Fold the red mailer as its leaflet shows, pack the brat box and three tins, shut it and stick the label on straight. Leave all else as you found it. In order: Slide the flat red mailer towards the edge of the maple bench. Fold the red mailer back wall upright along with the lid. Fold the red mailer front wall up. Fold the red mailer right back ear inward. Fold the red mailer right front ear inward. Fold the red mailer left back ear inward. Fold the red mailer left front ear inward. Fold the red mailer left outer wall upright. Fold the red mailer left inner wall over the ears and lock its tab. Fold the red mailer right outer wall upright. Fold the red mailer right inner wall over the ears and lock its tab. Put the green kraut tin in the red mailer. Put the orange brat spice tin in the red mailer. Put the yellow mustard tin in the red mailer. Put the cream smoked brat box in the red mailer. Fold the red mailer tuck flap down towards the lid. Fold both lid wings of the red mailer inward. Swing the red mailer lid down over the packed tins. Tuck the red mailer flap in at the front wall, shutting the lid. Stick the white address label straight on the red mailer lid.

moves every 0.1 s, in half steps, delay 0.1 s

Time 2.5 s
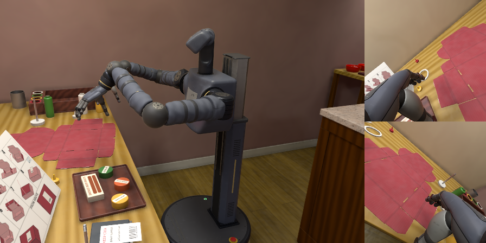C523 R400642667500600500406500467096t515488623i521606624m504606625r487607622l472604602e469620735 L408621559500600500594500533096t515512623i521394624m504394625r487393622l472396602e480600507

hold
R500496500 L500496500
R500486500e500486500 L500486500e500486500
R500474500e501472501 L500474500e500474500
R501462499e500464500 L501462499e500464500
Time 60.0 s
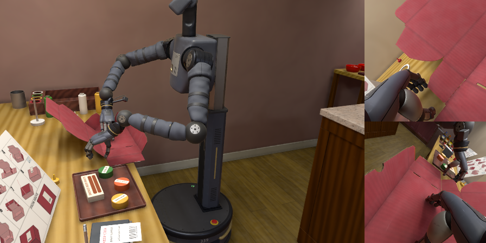C523 R411674624499600497525497403096t515488622i521606624m504607624r487607621l472604602e413594720 L410670558488599499599512510047t515484624i521422625m504423625r488421622l472419609e518631539

L516496534
Rm498494503 L541476525
L548466521
L545466533
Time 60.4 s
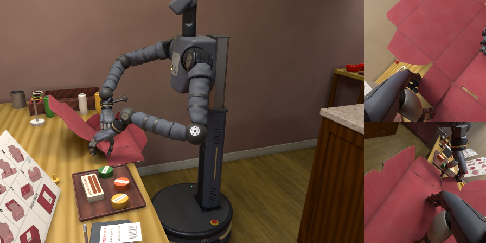C523 R411674624499600497525497403096t515488622i521606624m504607625r487607621l472604602e413594720 L415668565488599499599512510048t515484624i521421625m504423625r488421622l472419609e519634543

Rt500504501 L537468545i501502500
L526474557
L514480565
Rm499494503 L500490569
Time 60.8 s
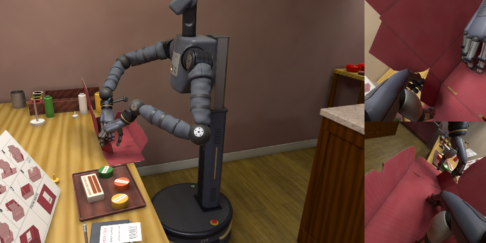C523 R411674624500600497525497403096t515488622i521606624m504607625r487607621l472604602e413595720 L422661575488599498599512510047t515484624i521422625m504423625r488421622l472419609e523635544

L488502572
L476514567
L468524558
L462530542
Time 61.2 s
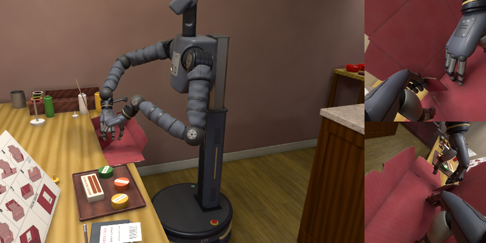C523 R411673624500600497525497403096t515488622i521606624m504607626r487607621l472604602e413595720 L420662590488599499599512510046t515484624i521424625m504423625r488421622l472419609e518641553

L460532527
L463530519i500499501
L471522510
L496500493i500498500
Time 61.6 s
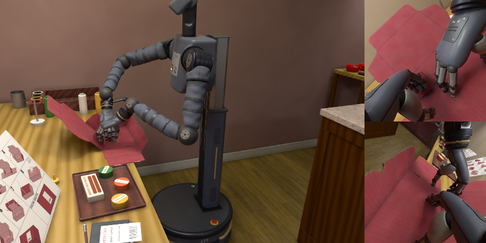C523 R411673624500600497525497403096t515488622i521606624m504607626r487607621l472604602e413595720 L413667596488599499599512510046t515484624i521423626m504423625r488421622l472419609e511644561

Rm499493502 L522478473
L540466446
L549466425
L552482417501502504500
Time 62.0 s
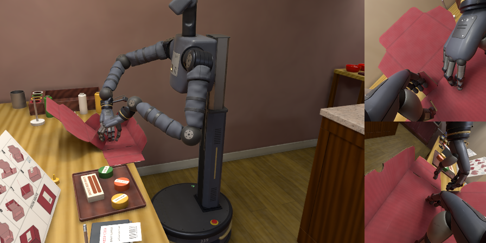C523 R411673624500600497525497403096t515488622i521606624m504607625r487607621l472604602e413595720 L419662588488599499599512510047t515484624i521422625m504423625r488421622l472419609e515642556

Rm499493502 L559502419501506510500
L579522444500510518500i500501500
L597534471500514524500
Rm499494502 L602536485500516527500e646418478
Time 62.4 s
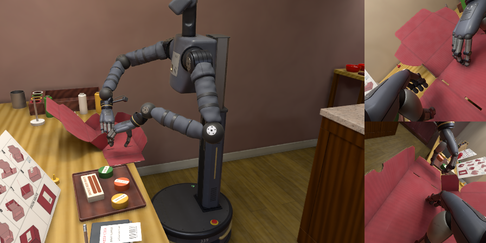C523 R411673624500600497525497403096t515488622i521606624m504606625r487607621l472604602e413595720 L434663574477597500597523505047t515484624i521422625m504423625r488421622l472419609e537632543

L599536488500516527500e632418495
L600538489501516526500e628434531
L604540491501516526500
L608536501500514521500
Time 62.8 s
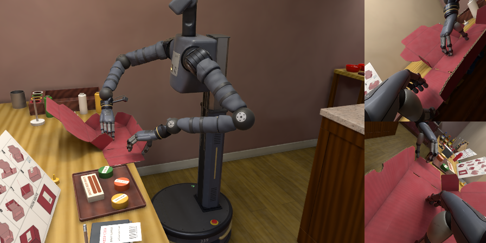C523 R411673624500600497525497403096t515488622i521606624m504606625r487607621l472604602e413594720 L456670572458591504591542493047t515484624i521423625m504423625r488421622l472419609e567616543

L607530515499508514500
L596522536500504506500
L579516556
L533512577
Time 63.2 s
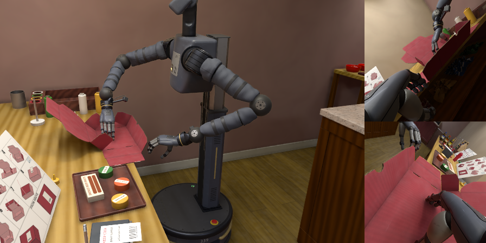C523 R411673624500600497525497403096t515488622i521606624m504606625r487607621l472604602e413594720 L478675578450587507586550487047t515484624i521423625m504423625r488421622l472419609e588607562

L484508591
L454494559500504494500
L444480509498510486500
L442472474497516479500
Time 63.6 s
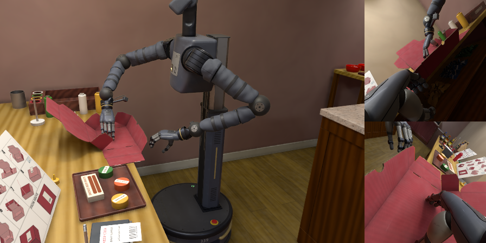C523 R411673624499600497525497403096t515489622i521606624m504607625r487607621l472604602e413594720 L476675592451587506586549486047t515484624i521423625m504423625r488421622l472419609e590611572

L440468462497520476500
Rt501503501m499493502 L438468469496524477500
L437470481494524478500m500499500e366460370
L440474489493526480500e382470412
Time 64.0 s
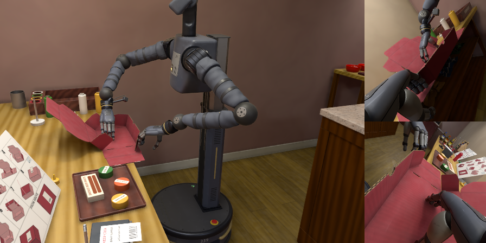C523 R411673624499600497525497403096t515488622i521606624m504606625r487607621l472604602e413594720 L463668586469595510590532470046t515484624i521423625m504423625r488422622l472419609e567608536

L442476498494528484500e399486445
L442480503494530487500e411502466
L441484512494532487500m500498500
L442488525495534488500
